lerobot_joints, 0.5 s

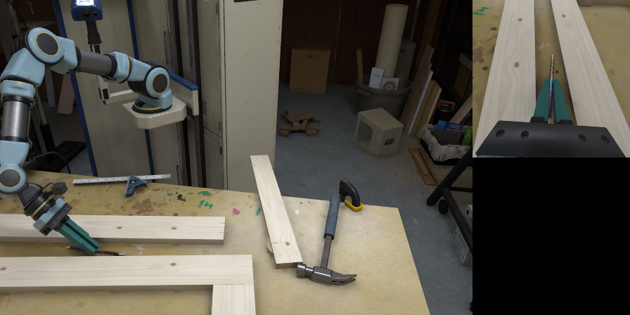R joints 74 59 30 86 23 51 63, 629 -511 16, 49 49 -72, 71 -71 0, 7. Torso joints 720. Camera 1402 -609 672, -71 49 -50, 57 82 0
{"j1.pos": 74.0, "j2.pos": 59.1, "j3.pos": 30.2, "j4.pos": 85.5, "j5.pos": 23.3, "j6.pos": 50.6, "j7.pos": 62.8, "grip.pos": 8, "t1.pos": 720.2}

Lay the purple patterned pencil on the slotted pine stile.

{"j1.pos": 75.8, "j2.pos": 51.7, "j3.pos": 34.5, "j4.pos": 92.8, "j5.pos": 25.4, "j6.pos": 46.2, "j7.pos": 68.9, "grip.pos": 0, "t1.pos": 721.3}
